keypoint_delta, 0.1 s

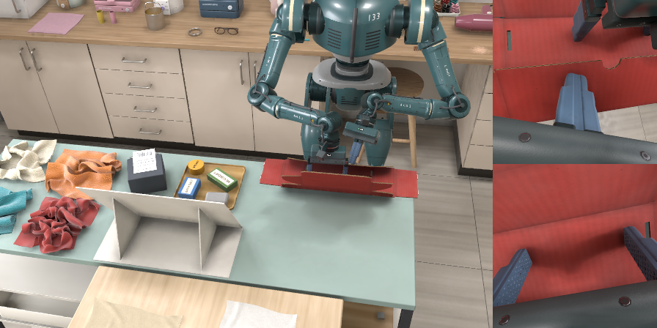R 189 1256 1321, -4 97 -25, -99 0 17, 100. L 280 1229 1385, -35 71 -61, -87 0 50, 0. Base. Camera 1273, -4 66 75, 100 6 0

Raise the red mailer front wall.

R499509500501502505501501503 L500501495500499498500499498
